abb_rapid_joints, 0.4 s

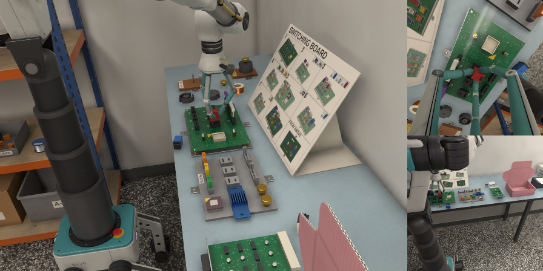R joints 85 26 -119 84 -90 60 61, 493 -67 45, -3 0 -100, -100 3 3, 16, tips 0 -10 196, 14 8 198, -13 10 198. Torso joints 488. Base. Camera 388 -1090 616, 5 84 -53, 99 -12 -9
MoveAbsJ [85.4,25.8,-118.8,84.4,-90.3,60.0,60.9], vmax, fine, tool0;
g_MoveTo 15.8;
Set_thumb [0.0,-10.3,196.4];
Set_index [14.2,7.7,197.7];
Set_middle [-13.3,9.5,197.8];
Set_torso [488.3];
Set_base [0.0,0.0,0.0];

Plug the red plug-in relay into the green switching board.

MoveAbsJ [84.1,25.4,-119.2,83.2,-90.9,59.1,60.6], vmax, fine, tool0;
g_MoveTo 45.6;
Set_thumb [0.0,20.3,182.0];
Set_index [-28.6,-16.7,173.6];
Set_middle [29.0,-16.9,172.8];
Set_base [-0.1,-0.1,0.0];
